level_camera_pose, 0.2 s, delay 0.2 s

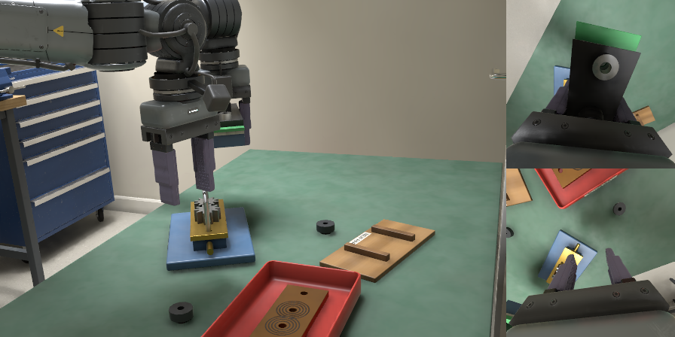R -103 241 722, 0 100 0, -65 0 -76, 54. L -63 234 958, 0 100 1, 99 0 10, 60. Base. Camera 1237, -2 29 96, 100 6 0
R474560431500600500435500424054 L484558489500600501599500510060 B500500500

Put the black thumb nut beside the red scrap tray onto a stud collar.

R473567408501600500485500401054 L479558470500600500599500510050
